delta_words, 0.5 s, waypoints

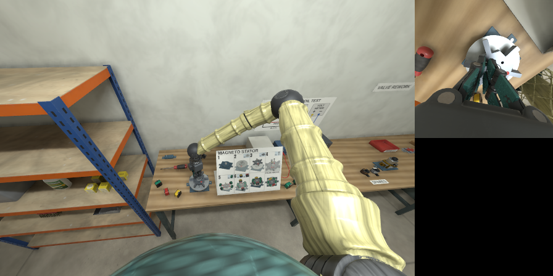R -68 790 526, 0 100 0, 51 0 -86, 7. Base. Camera 875, 0 66 75, 100 0 0

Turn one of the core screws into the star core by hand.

R left 1 down 1 cw 7 open 15 B500500500
